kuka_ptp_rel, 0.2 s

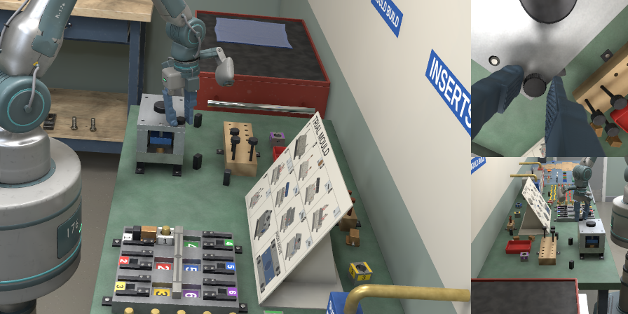R joints -52 24 119 -2 32 105, 336 377 154, 7 6 -100, 78 63 9, 32. Torso joints 276. Base. Camera 658 -1260 967, -10 87 -48, 98 17 11

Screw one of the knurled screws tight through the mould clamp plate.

PTP_REL {A1 0.36, A2 -0.02, A3 -0.14, A4 4.23, A5 0.55, A6 -29.27}
